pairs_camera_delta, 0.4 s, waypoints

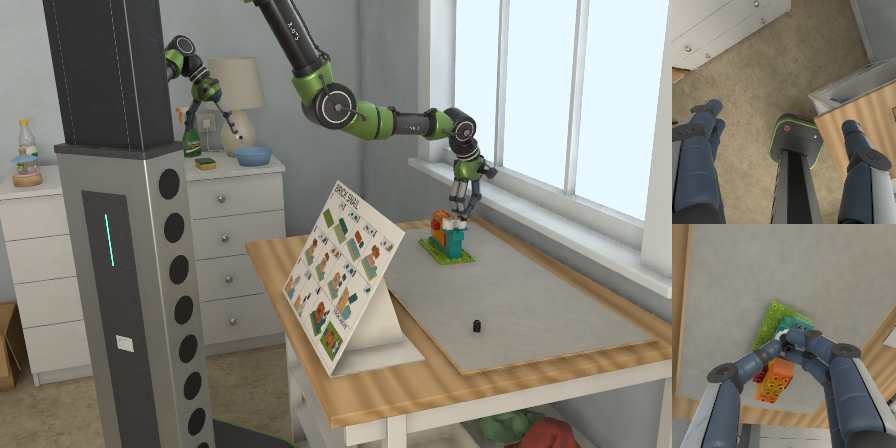R 335 -31 1694, -6 98 21, -74 10 -67, 2, tips 0 -10 144, 12 11 145, -12 8 145. L -375 -291 1963, 4 87 50, 96 11 -25, 126, tips 0 75 145, 12 -74 147, -12 -74 147. Base. Camera 634, -4 -95 -30

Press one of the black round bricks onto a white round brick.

R: position x=+1 y=+0 z=+0 rotation rx=+0.4 ry=+2.0 rz=+0.3 grip=-2 thumb thumb_x=+0 thumb_y=+3 thumb_z=-1 index index_x=+0 index_y=-4 index_z=-1 middle middle_x=+0 middle_y=-2 middle_z=+0 | L: position x=+0 y=+0 z=+0 rotation rx=-0.1 ry=+0.0 rz=+0.0 | base forward=+0 left=+0 turn_left=+0.0
